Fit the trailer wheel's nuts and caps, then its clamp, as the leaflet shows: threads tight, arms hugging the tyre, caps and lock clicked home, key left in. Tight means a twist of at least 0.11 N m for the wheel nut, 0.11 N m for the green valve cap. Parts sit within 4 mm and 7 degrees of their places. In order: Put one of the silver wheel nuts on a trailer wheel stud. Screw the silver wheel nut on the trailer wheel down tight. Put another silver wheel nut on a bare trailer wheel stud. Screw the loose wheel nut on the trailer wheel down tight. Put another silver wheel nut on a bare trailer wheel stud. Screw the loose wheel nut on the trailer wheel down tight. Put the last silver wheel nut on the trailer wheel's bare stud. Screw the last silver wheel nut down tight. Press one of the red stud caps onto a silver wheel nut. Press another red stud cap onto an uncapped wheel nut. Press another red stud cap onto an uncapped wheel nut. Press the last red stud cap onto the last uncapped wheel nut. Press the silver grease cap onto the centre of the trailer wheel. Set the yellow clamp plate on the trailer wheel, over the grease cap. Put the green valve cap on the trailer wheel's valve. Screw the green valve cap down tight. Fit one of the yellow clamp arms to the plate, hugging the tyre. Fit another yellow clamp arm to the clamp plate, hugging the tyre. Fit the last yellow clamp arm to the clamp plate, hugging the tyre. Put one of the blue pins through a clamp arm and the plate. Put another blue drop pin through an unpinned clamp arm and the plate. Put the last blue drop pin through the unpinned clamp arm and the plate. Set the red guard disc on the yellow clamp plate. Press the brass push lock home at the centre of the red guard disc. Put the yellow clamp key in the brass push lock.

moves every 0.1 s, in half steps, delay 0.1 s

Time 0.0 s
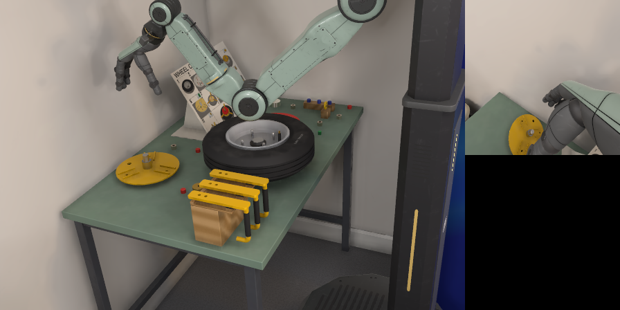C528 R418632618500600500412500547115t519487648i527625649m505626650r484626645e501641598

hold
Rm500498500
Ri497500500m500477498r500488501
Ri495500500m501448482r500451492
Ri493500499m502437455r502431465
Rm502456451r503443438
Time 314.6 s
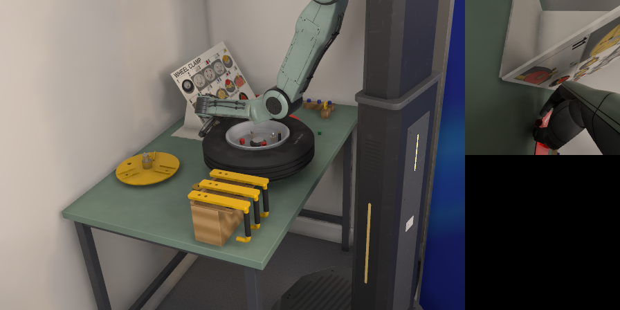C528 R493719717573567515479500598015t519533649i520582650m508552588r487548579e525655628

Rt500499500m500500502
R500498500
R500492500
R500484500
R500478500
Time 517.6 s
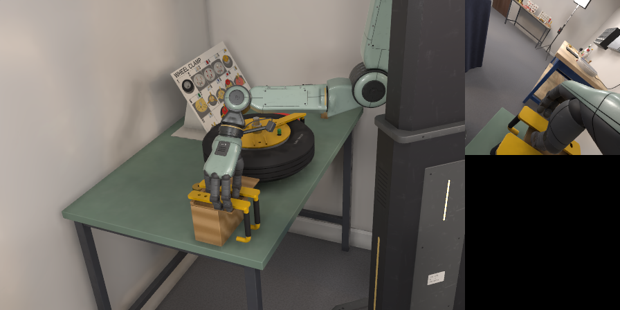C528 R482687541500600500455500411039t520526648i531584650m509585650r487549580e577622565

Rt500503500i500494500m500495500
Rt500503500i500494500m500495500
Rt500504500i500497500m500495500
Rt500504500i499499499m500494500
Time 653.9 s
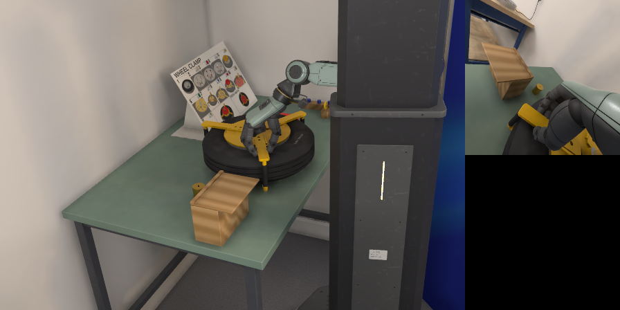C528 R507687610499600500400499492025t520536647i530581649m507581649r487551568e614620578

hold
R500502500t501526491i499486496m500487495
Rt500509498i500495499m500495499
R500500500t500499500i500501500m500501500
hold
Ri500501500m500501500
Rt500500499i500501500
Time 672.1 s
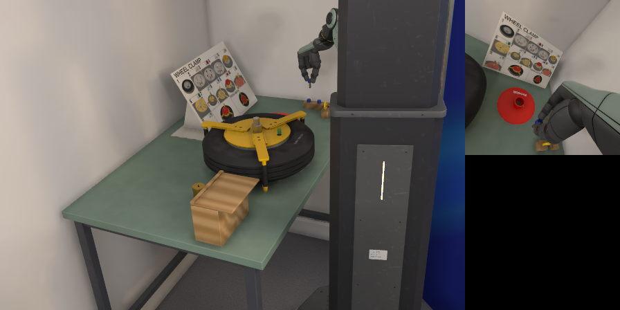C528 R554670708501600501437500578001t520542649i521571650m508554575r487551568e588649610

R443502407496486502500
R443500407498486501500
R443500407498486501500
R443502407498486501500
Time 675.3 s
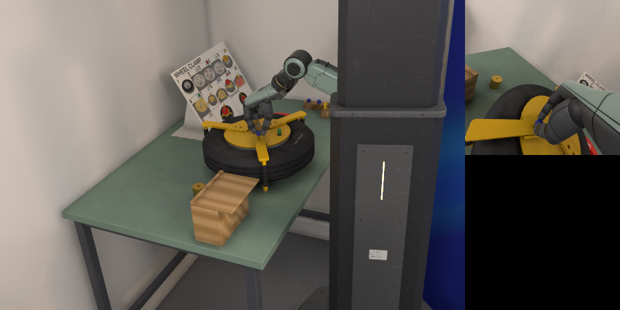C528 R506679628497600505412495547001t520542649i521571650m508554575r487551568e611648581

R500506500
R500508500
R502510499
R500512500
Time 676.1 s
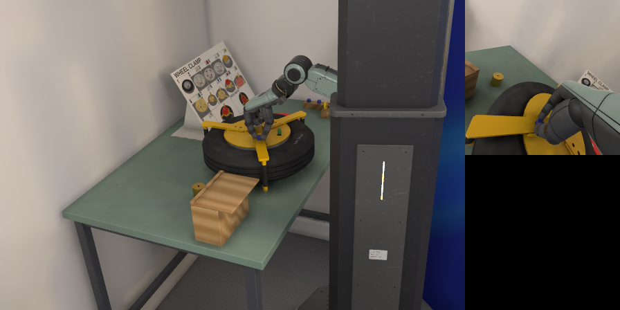C528 R506683628497600505412495547001t520542649i521571650m508554575r487551568e612648580

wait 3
R500498500
hold
hold
Ri502488496
Rt501505498i501494498
Rt500499500i500501500
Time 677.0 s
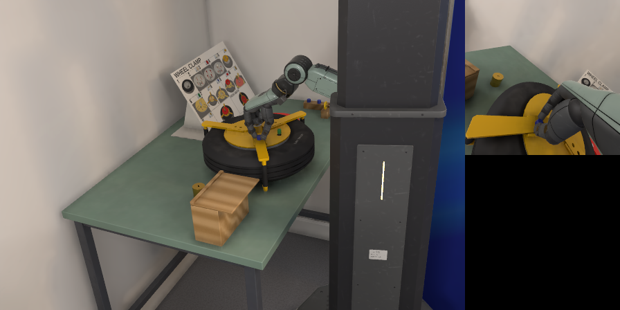C528 R506683628497600505412495547002t520542649i521571650m508554575r487551568e612648580

hold
Ri500501500
Rt500499500
Ri499501500
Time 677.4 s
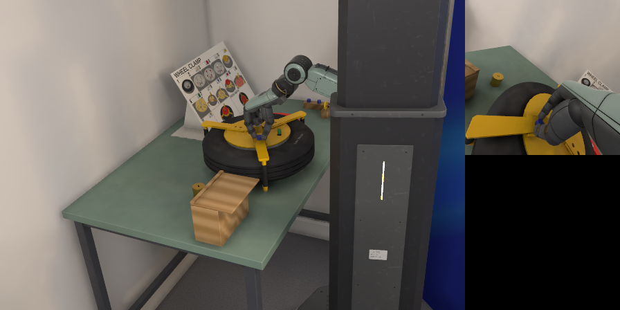C528 R506683628497600505412495547004t520540649i521573650m508554575r487551568e612648580

Rt500494500i499505500m500500501r500499501
Rt500494500i499506500m500499506r500498506
Rm500499505r500497508
Rm500499509r500498507
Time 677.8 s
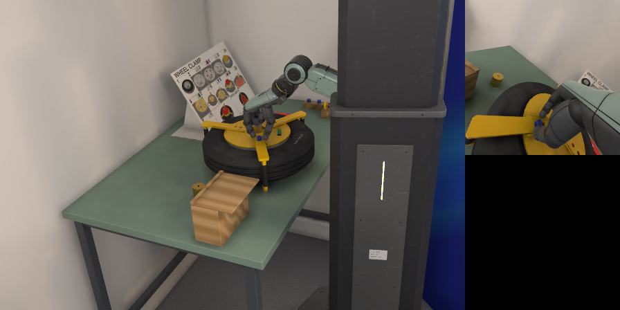C528 R506683628497600505412495547012t519535649i520578650m508553579r487549572e612648580

Rm500500505r500500505
Rm500501505r500500504
R500498500m500500503
Rm500500503
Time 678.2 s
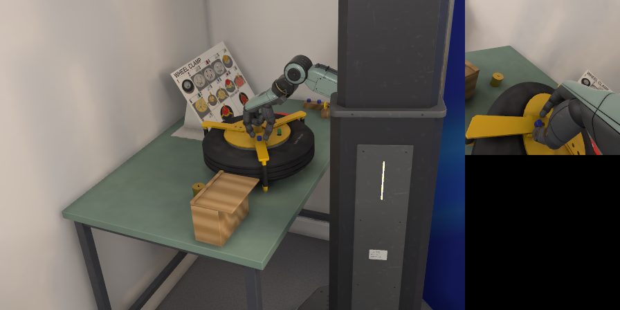C528 R506683628497600505412495547013t519534649i520579650m508553587r487548579e612648580

R500494500m499500502
R500488500m499500502
R500480500
R500474500m500500501
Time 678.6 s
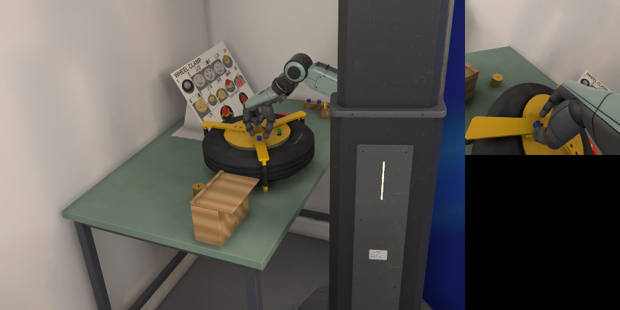C528 R506681628497600505412495547013t519534649i520579650m508552589r487548579e612648580

R507464510499504498500t500499500
R513452525498510496500
R525458548498514496500
R538474575498516496500
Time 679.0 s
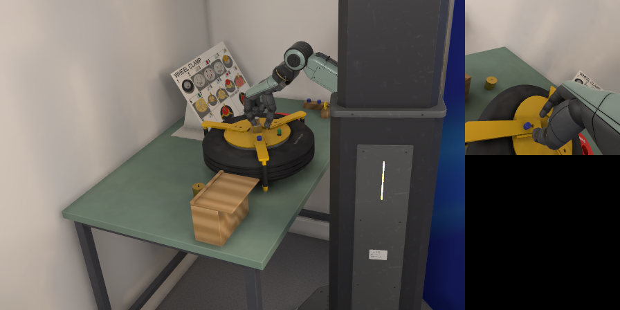C528 R508672632498600504414496551014t519533649i520579650m508552589r487548579e608649581

R547488591497518497500
R549496594497520497500
R552500595498520496500
R552500597500520496500
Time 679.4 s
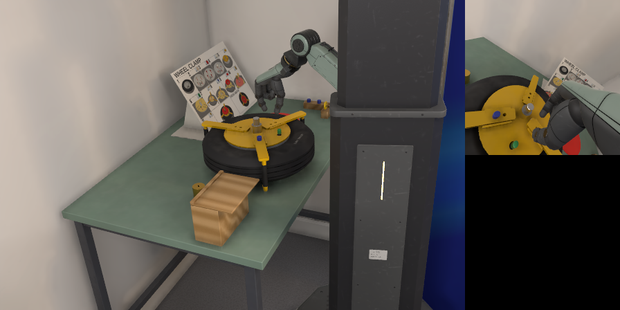C528 R518670652500600501422499563014t519533649i520579650m508552589r487548579e601650581

R552500595501520497500
R552502595502520499500
R552502595502520499500
R552500597501522497500
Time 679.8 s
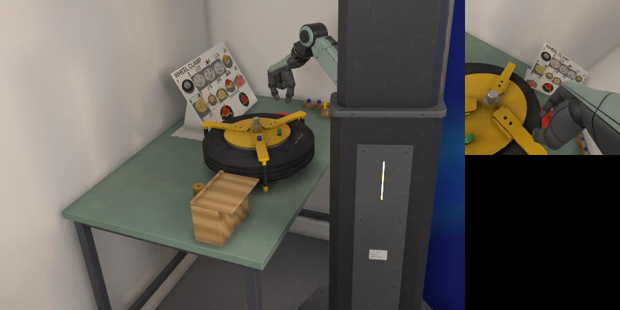C528 R531670675501600501433500575014t519533649i520579650m508552589r487548579e592651588

R550500596501520497500
R550500596502520499500
R552500597502520499500
R552500597502520499500
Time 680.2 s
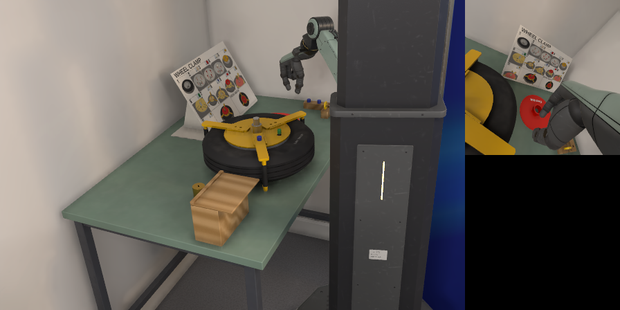C528 R542670696501600500445500584014t519533649i520579650m508552589r487548579e587650600

R552500595502520499500
R552500595502520499500
R552502595502520499500
R550506596502520499500
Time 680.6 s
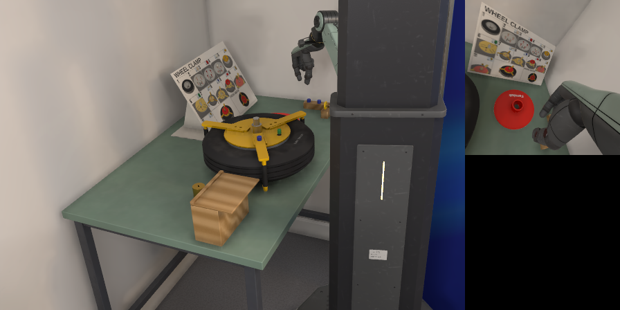C528 R552670715500600500457500590014t519533649i520579650m508552589r487548579e586648611

R550514596502522499500
R549526594502522499500
R547538589502520499500
R545548585502520499500
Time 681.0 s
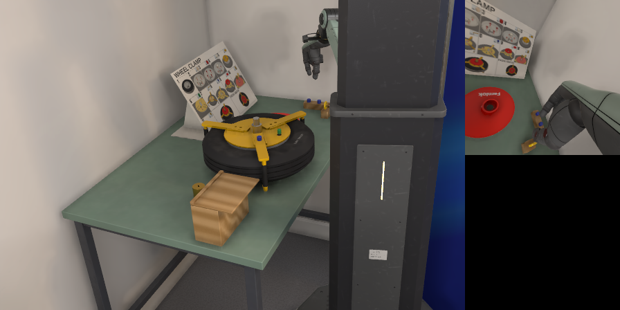C528 R563674735500600499471501596014t519533649i520579650m508552589r487548579e586644626

R542560578502520499500
R538572569504520500500
R528580555504518500500
R520582542502518499500
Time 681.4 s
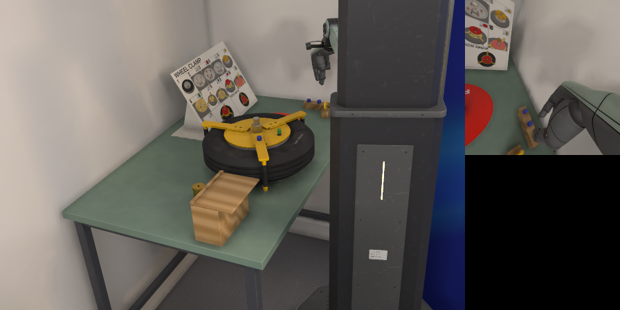C528 R572688752500600499485501599014t519533649i520579650m508552589r487548579e587639637

R514576527504516498500
R505566513504512500500
R500542504504508500500
R498518501502504499500
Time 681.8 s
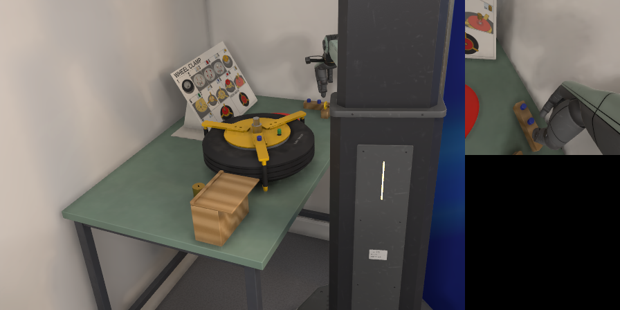C528 R575704757499600500496500600014t519533649i520579650m508552589r487548579e587637642

hold
hold
hold
R499500498
R498502501
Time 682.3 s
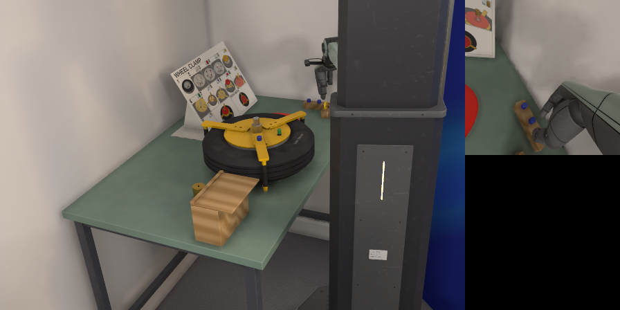C528 R575705757500600500497500600014t519533649i520579650m508552589r487548579e587637642

R494508507
R492514512
R490518513
R490518513
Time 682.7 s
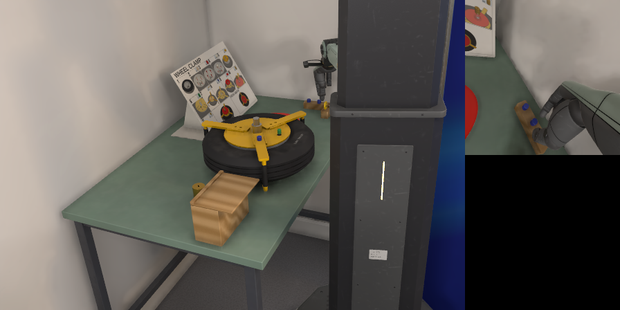C528 R573707759500600500497500600014t519533649i520579650m508552589r487548579e586635645

R494518507
R498518501502500499500t500503500i500497500
R500516500t500506500i500494500
R500512500i501494500
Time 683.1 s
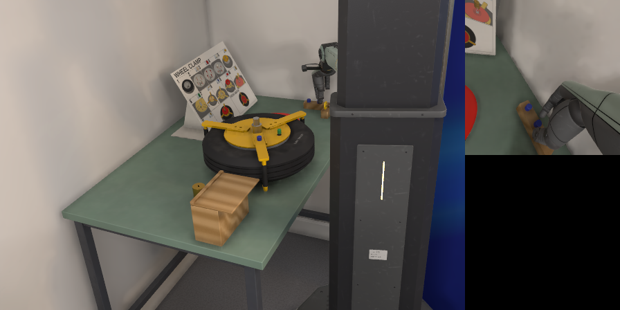C528 R573711760500600500497500600010t519535649i521577650m508552589r487548579e586634647

Rt500505500i501494500
Rt500505500i500499500
Rt500505500
Rt500501499i500497499
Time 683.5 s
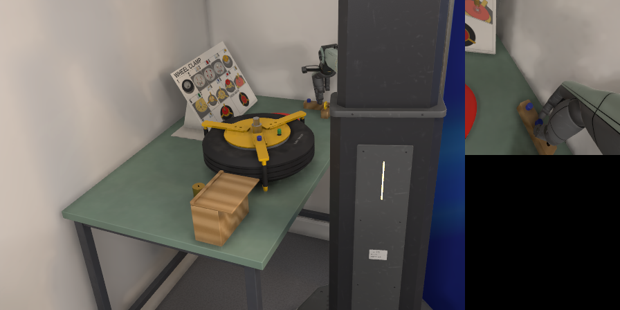C528 R573712760500600500497500600004t519541649i521575651m508552590r487548579e586634647

Rt500504498i501491498m500500499r500500499
Rt501508497i502486496m500500496r500500497
Rt501510497i502485496r500500496
R499500498t501511497i502485495m500500496r500500496
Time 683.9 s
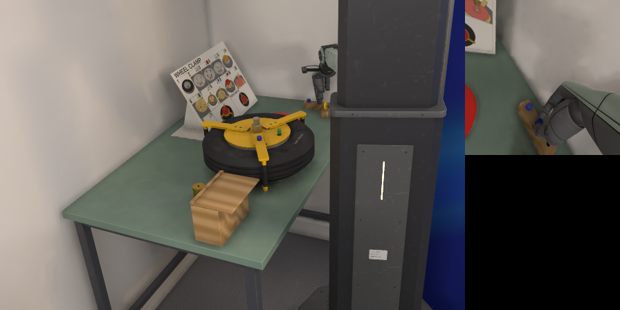C528 R573712760500600500497500600002t520542648i521573651m508553587r487548577e586634647

Rt501512497i503484495m500500496r500500497
Rm500500496r500500497
R499498498m500500496r500501497
Rm500500496r500501497
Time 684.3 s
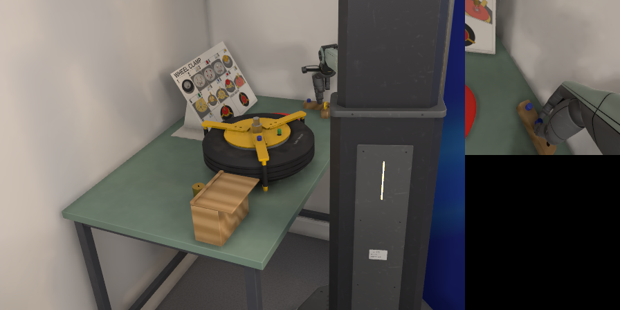C528 R573712760500600501497499600001t520543648i521573651m508553582r487549572e586634647

Rt501511496m500500496r500501497
hold
Rm500501497r500501498
hold
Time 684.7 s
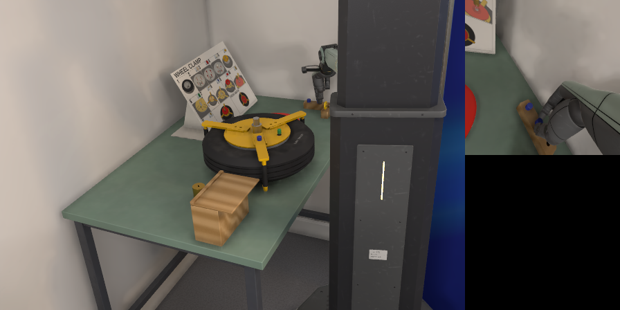C528 R573712760500600501497499600001t520543648i521573651m508553577r487550569e586634647

Rr500501498
hold
R499492498
R499488498
R498480501
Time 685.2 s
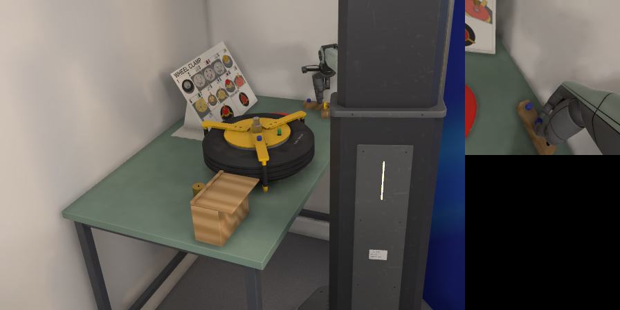C528 R573711760500600500497500600001t520543648i522572651m508554576r487551567e586634646

R500478500
R500474500t501510497i501488496r500501500
R500474500t501506499i500493498
R500468500t501505499i500494498
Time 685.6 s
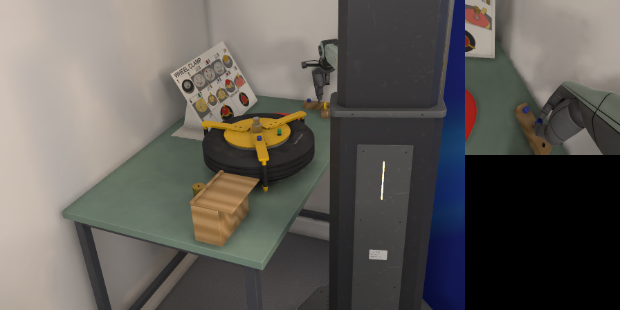C528 R573705760500600501497499600001t519542648i521571650m508554576r487551567e586635645

R499462498m500500501r500500501
R496450495498496501500
R491438489498490501500
R481426476500488500500t502507498m500500501
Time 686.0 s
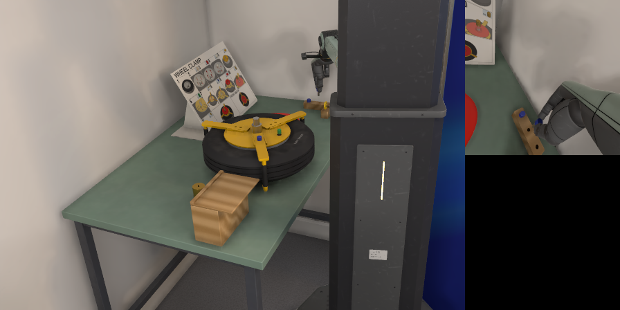C528 R572696759500600500495500600002t519542648i521572650m508554577r487552568e586635644

R468422461500488500500t502509498i501492498
R456428447498486501500t502510497i502491497m500500499
R447438438498484501500t502511497i502489497r500500499
R441454432498484501500t502512496i502487496
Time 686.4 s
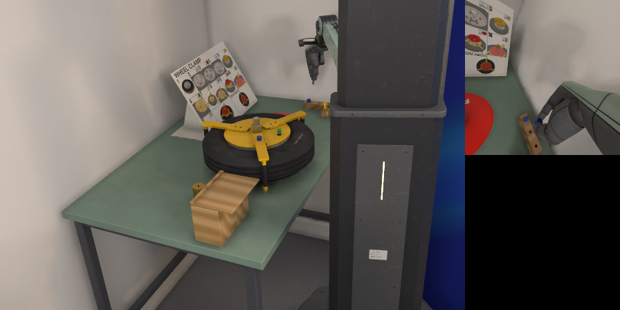C528 R563679748500600501483499599001t520543648i522572650m508554576r487552568e584640635

R438468426497486499500t502513496i502486496
R434482422497486499500
R433490420498486501500
R433496420496486502500
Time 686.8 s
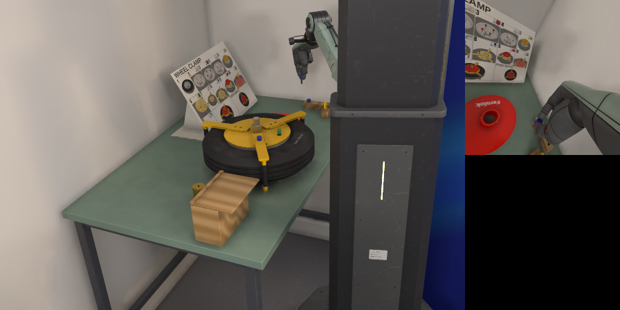C528 R551674733501600501474499597001t520543648i522571651m508554576r487551567e582644627

R433500420496484502500
R433502420498484501500
R433502420498486501500
R433502420498486501500
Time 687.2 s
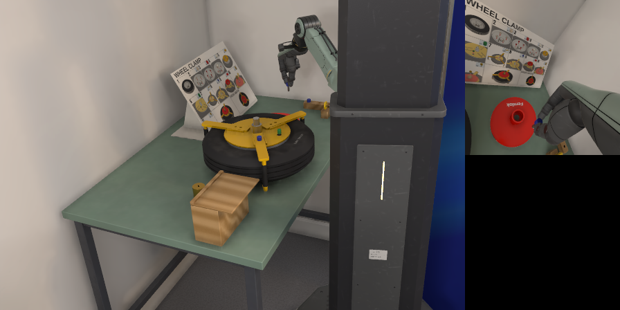C528 R534674713500600501462500593001t520543648i522571651m508554576r487551567e581648613

R433502420498486501500
R434500422498486501500
R434500422498484501500
R433500420498484501500
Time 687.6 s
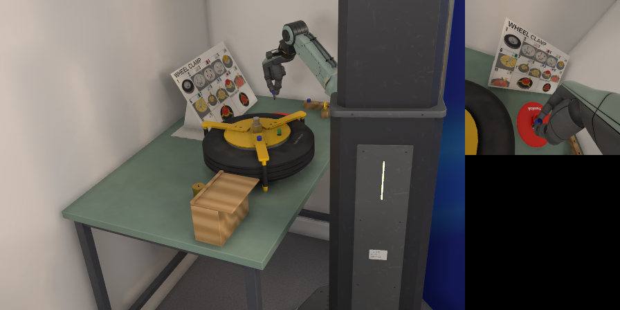C528 R520674696501600501452500588001t520543648i522571651m508554576r487551567e581649604

R433500420498486501500
R433500420499486503500
R434500422499486503500
R434500422498486501500
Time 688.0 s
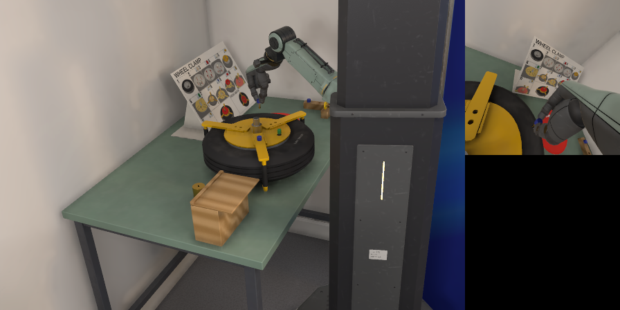C528 R505674678500600501443499582001t520543648i522571651m508554576r487551567e582650599

R437502423498486501500
R441500427498486501500
R447502436498488501500
R457508451498490501500
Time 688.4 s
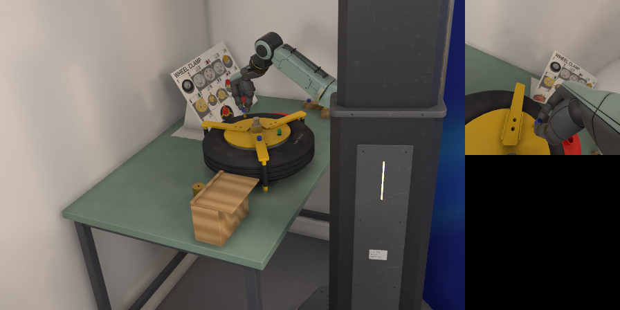C528 R492674662501600501436500577001t520543648i522571651m508554576r487551567e580650597

R473514468498494501500
R487510486t503514496i502487496
R497502497499498503500t502510497i500492497
Rt502506498i500495498
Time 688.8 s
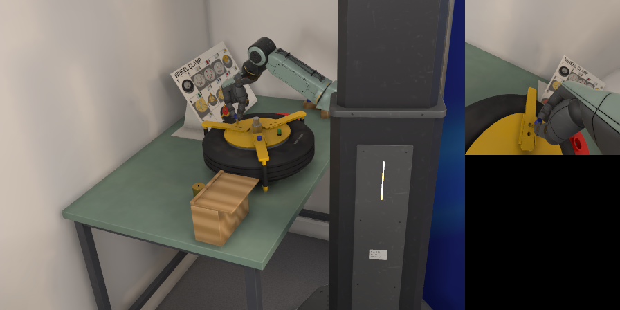C528 R488676658500600500434500575001t520543648i522572651m508554576r487551567e580650597

R502500499m500500501r500500501
Rt501505498
R497502497503500503500m500500501
R494504496506500508500
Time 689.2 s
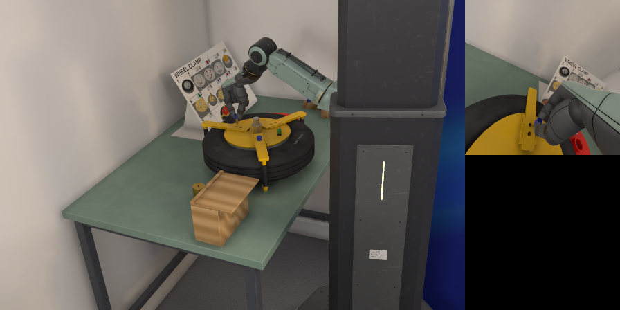C528 R488676658499600500433499574001t521542648i521573650m508554577r487552568e581650596

R494506496505500507500
R497506497503500503500
R499506498
R500506500
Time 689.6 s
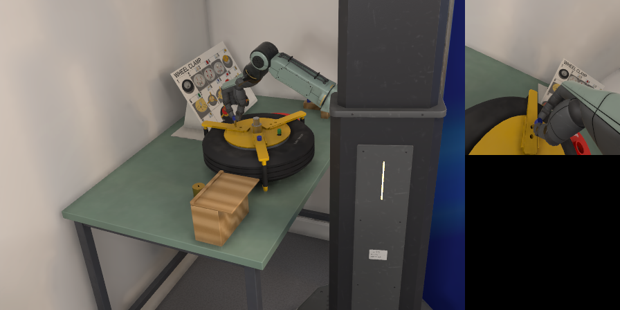C528 R487677657496600504433495574001t521542648i521572650m508554577r487552568e583650595

R500506500
R500506500t500507498
R500506500i501493498
R501506502
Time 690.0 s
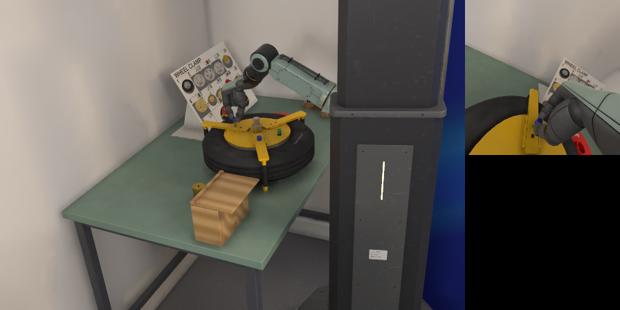C528 R487679657496600504433495574001t521542648i521572650m508554577r487552568e583650594

R501506502
R501506502
R500508500
R500510500
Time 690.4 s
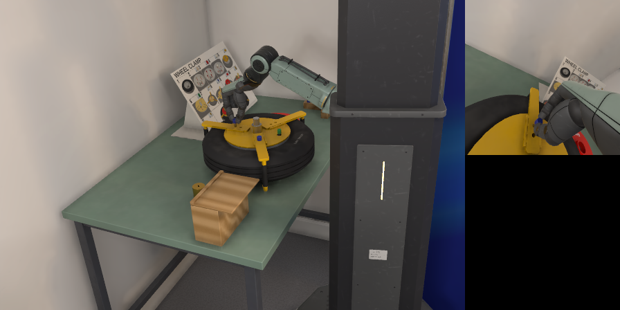C528 R487680657496600504433495574001t520542648i521572650m508554577r487552568e584650594

R500510500
R500510500
R500510500
hold
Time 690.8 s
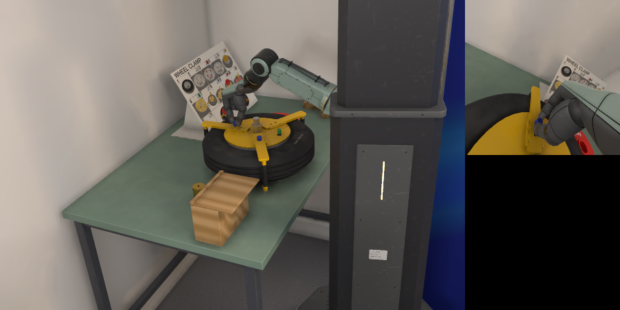C528 R487683657496600504433495574001t520542648i521572650m508554577r487552568e584650594

hold
hold
Rt500504499i501496499
Rt500501500i500499500
Rt500499500i500501500
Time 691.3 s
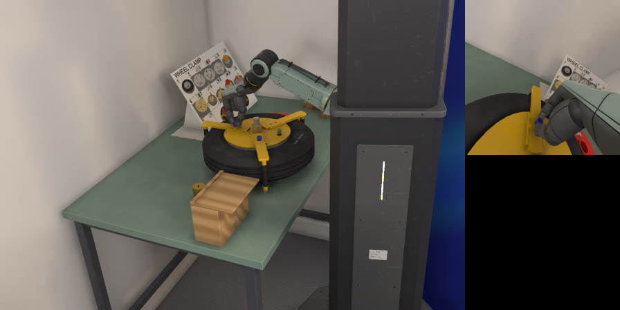C528 R487683657496600504433495574002t520542648i521573651m508554577r487552568e584650594

hold
Rt500499500i500501500
Rt500499500
Rt500496500i499504500
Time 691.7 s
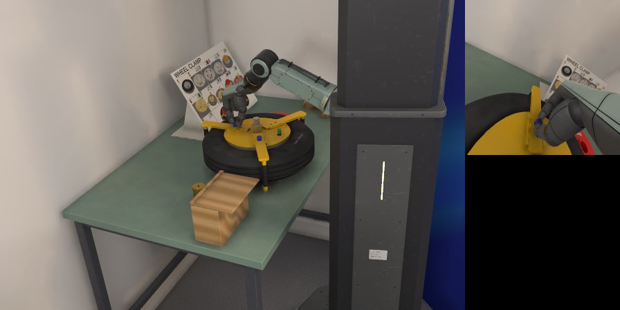C528 R487683657496600504433494574004t520541648i521574651m508554577r487552568e584650594

Rt500494500i499505499m500498504r500498505
Rm500499504r500499506
Ri500502500m500497506r500499507
Rm500500508r500499506
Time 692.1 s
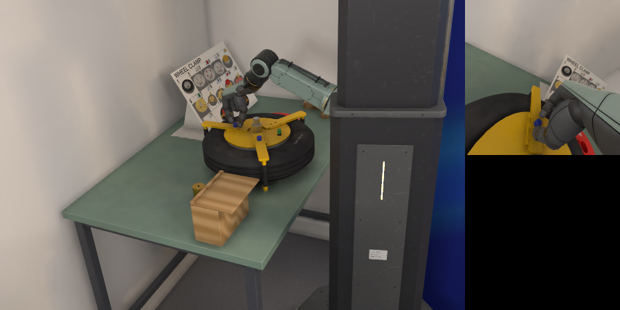C528 R487683657496600504433494574011t520535648i520579650m508552581r487550573e584650594

R502498499r500498505
R502494499t500499501m500502504r500499503
R500490500m500501502
R498484501
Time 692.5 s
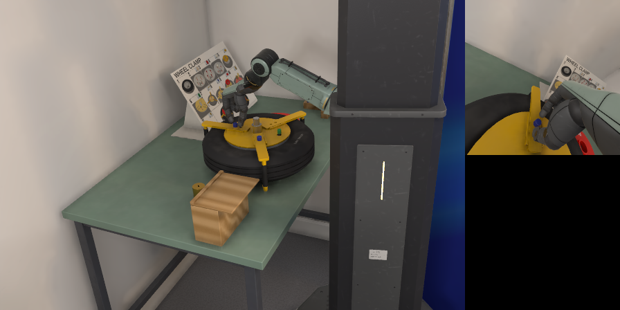C528 R487682657496600504433494574013t520534649i521579650m508552588r487548579e585650594

R500476500
R500478511t500499500
R502492540497500499500
R505508567497502497500
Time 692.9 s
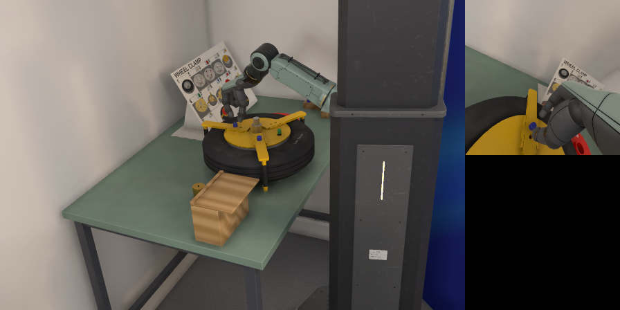C528 R487678659496600504433494574013t520533649i521579650m508553589r487548579e583650595

R510516589497502497500
R515518600497502497500
R519518605498504496500
R522518604499506498500
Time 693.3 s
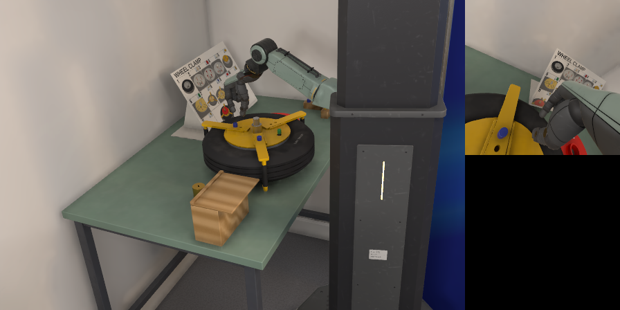C528 R490682682499600500435499576014t520533649i521579650m508553589r487548579e575648605

R528520601499508498500
R533520599502510499500
R540520598502510499500
R545520596502510499500
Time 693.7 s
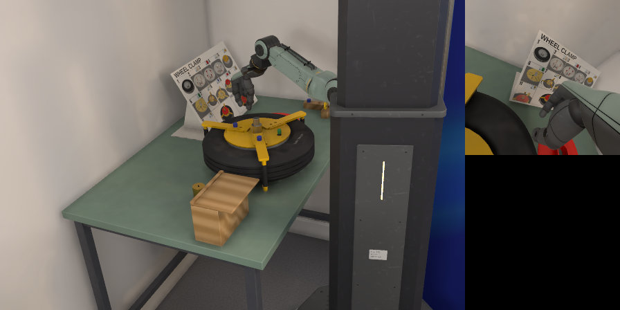C528 R497687704500600499439501580014t520533649i521579650m508553589r487548579e571645616

R548522593502512499500
R553522588503514501500
R560520585503516501500
R566520583502516499500
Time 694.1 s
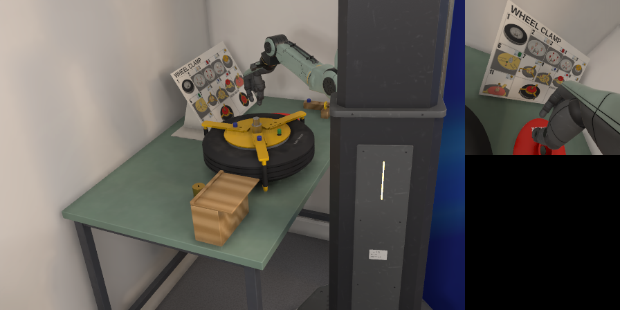C528 R509691724499600499448501585014t520533649i521579650m508553589r487548579e571642626

R571522579502518499500
R574522573504520498500
R579522568504520498500
R582520565502520499500
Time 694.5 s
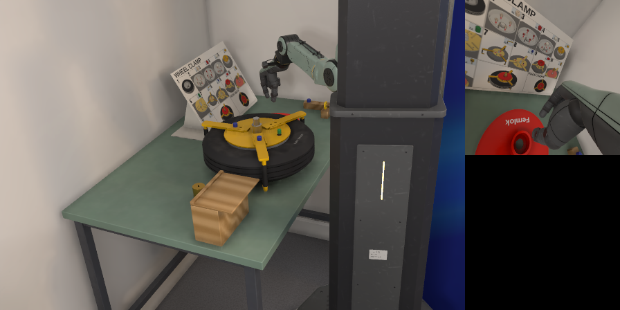C528 R525696741500600499460501592014t520533649i521579650m508553589r487548579e573639635

R585520562502522499500
R589522556502524499500
R592520552502526499500
R591518546502526499500
